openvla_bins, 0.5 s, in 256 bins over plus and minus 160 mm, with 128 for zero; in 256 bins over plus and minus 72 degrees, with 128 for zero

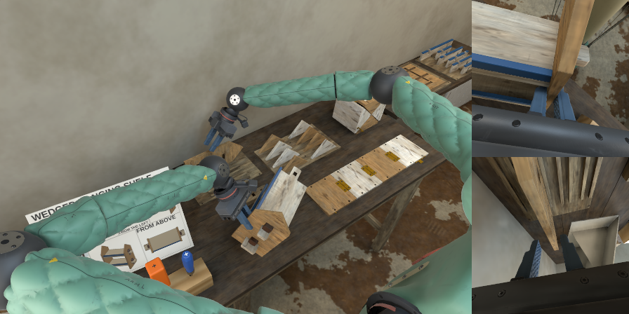R -99 -45 1284, -52 79 33, 53 60 -60, 32. L 42 196 997, 50 76 43, -46 64 -61, 12. Base. Camera 1045, -3 -69 -72

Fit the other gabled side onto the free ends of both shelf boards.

128 128 129 128 128 128 74 114 124 162 115 167 143 0 128 128 128
